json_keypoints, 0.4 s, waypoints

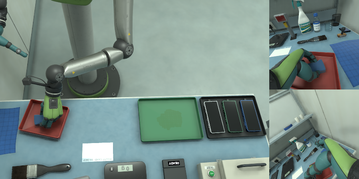R 532 -89 1163, 54 71 -45, 77 -63 -7, 96, tips 15 -12 123, 21 106 124, 4 106 125, -13 107 122, -28 104 102. L 618 -22 879, 17 -42 -89, -92 -38 0, 29, tips 15 -23 124, 24 -67 125, 7 -68 126, -10 -41 65, -22 -39 58. Camera 908 292 1878, -44 5 -90, -10 99 10
{"right": {"points": [467.1, -173.9, 1217.1, 487.2, -52.0, 1167.2, 577.0, -125.1, 1159.7], "thumb": [14.9, -12.0, 123.1], "index": [21.1, 105.6, 124.2], "middle": [3.9, 106.3, 125.3], "ring": [-12.6, 106.7, 121.6], "little": [-28.1, 104.4, 102.2]}, "left": {"points": [597.3, 27.6, 985.8, 595.1, -31.6, 878.6, 640.3, -12.8, 878.5], "thumb": [15.4, -23.1, 124.4], "index": [23.7, -66.5, 125.4], "middle": [6.8, -67.6, 125.8], "ring": [-9.9, -40.8, 64.5], "little": [-21.7, -39.2, 58.3]}}

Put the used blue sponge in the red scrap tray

{"right": {"points": [467.2, -173.9, 1217.1, 487.4, -52.0, 1167.2, 577.2, -125.1, 1159.7]}, "left": {"points": [597.6, 27.7, 985.3, 585.6, -35.5, 878.2, 649.9, -8.6, 877.8], "thumb": [15.4, -13.2, 124.6], "index": [23.8, -80.3, 125.5], "middle": [6.3, -80.2, 125.5], "ring": [-9.9, -39.8, 65.5], "little": [-21.1, -39.2, 58.8]}}
